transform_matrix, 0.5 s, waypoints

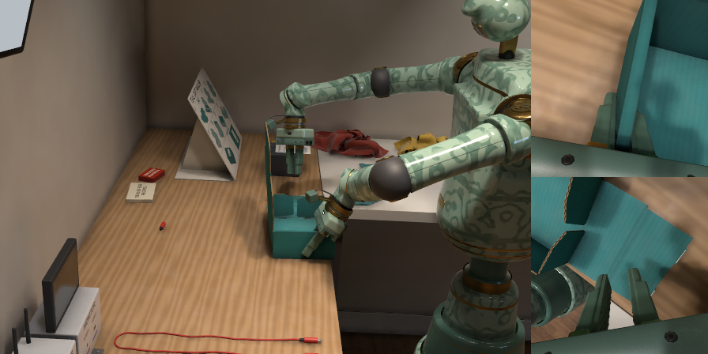R 521 -261 106, -4 30 -95, 72 -65 -24, 20. L 485 80 26, 52 6 -85, 10 -100 0, 9. Base. Camera 566 1711 874, 2 -93 -37, -100 -4 4
right matrix: 0.693 0.719 -0.045 0.521 0.697 -0.653 0.296 -0.261 0.183 -0.236 -0.954 0.106; gripper: 0.020
left matrix: 0.849 0.100 0.518 0.485 0.082 -0.995 0.056 0.080 0.521 -0.005 -0.853 0.026; gripper: 0.009
base: 0.000 0.000 0.000

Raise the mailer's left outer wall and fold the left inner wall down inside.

right matrix: 0.988 0.151 -0.040 0.524 0.155 -0.902 0.403 -0.338 0.025 -0.404 -0.914 0.077; gripper: 0.005
left matrix: 0.841 0.099 0.533 0.486 0.111 -0.994 0.010 0.082 0.530 0.051 -0.846 0.024; gripper: 0.000
base: 0.000 0.000 -0.001
